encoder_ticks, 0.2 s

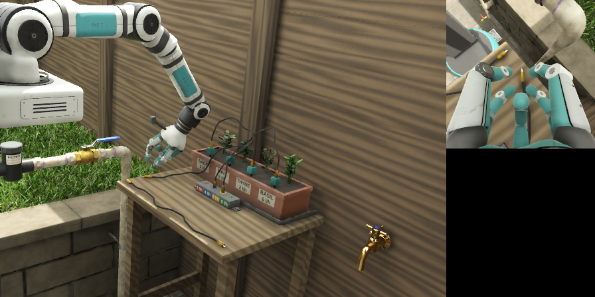R joints -12 78 61 27 66 -1, 593 218 873, -42 34 -84, 90 0 -44, 35, tips 0 -37 147, 35 -11 147, 11 14 146, 13 -17 93, -18 -6 147. Torso joints 865. Camera -270 -1042 1432, 65 69 -31, 75 -66 10
1915,2938,2737,2359,2796,2039,35,0,-37,147,35,-11,147,11,14,146,13,-17,93,-18,-6,147,865

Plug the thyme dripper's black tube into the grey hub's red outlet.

1913,2971,2710,2370,2791,2031,34,0,-37,146,35,-11,147,11,15,146,13,-17,94,-17,-5,146,865
